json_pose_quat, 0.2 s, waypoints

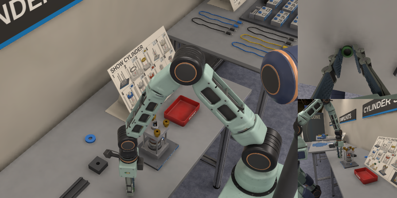R 433 148 23, 0 0 -100, 45 -89 0, 27. Camera -104 858 1289, 40 -62 -67, -85 -53 -1
{"arm": {"position": [0.433, 0.148, 0.023], "rotation": [0.001, 0.972, 0.234, -0.001], "gripper": 0.027}}

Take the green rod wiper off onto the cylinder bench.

{"arm": {"rotation": [0.001, 0.972, 0.234, 0.000], "gripper": 0.040}}
